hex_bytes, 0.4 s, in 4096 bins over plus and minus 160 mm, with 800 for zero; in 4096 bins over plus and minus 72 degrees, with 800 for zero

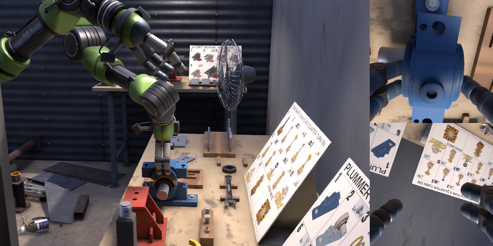R -26 119 845, 69 70 17, -43 21 88, 60, tips 0 -39 146, 12 39 147, -12 38 147. L -57 428 1106, 1 99 12, 5 -12 99, 52, tips 0 36 145, 12 -34 147, -12 -34 146. Base. Camera 1350, 0 27 96, 100 0 0

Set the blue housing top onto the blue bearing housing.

80080080080080080084A8008008008008008008008008007FE81F8468BB80B802B40800800800800800800800800800800800800
